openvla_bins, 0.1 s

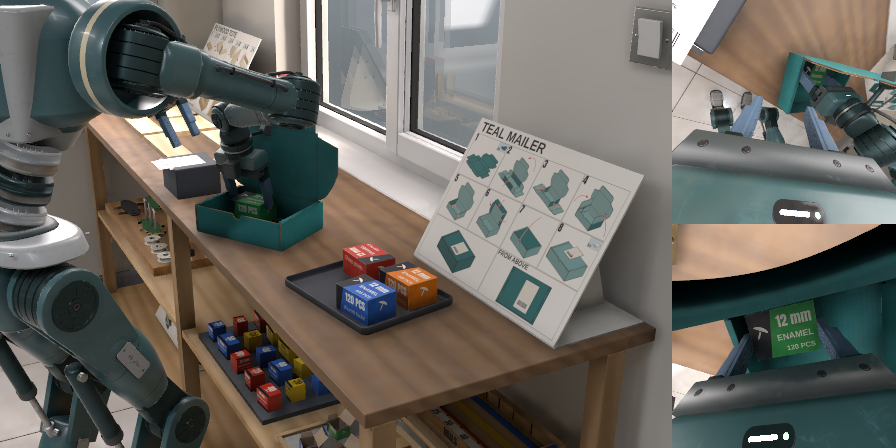R -186 -55 1869, 16 82 55, 84 18 -51, 85. L -337 -195 1893, 44 90 5, 72 -32 -61, 58. Base. Camera 669, -1 -93 -36

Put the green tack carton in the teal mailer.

128 128 128 128 128 128 232 128 128 128 128 128 128 134 128 128 128
